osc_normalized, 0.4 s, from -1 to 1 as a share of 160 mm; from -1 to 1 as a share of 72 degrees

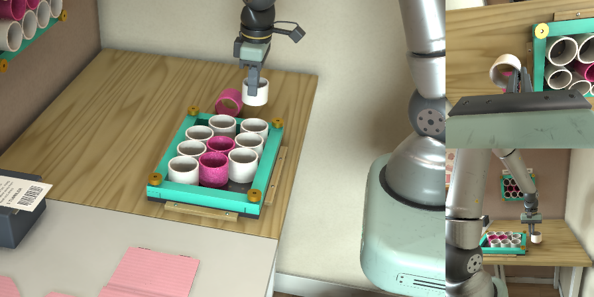R 408 -194 92, 0 0 -100, 0 100 0, 4. Camera 203 1015 747, 18 -81 -55, -97 -23 3

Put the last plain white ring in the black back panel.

[-0.035, 0.384, 0.124, 0.000, 0.000, 0.000, 1.00]
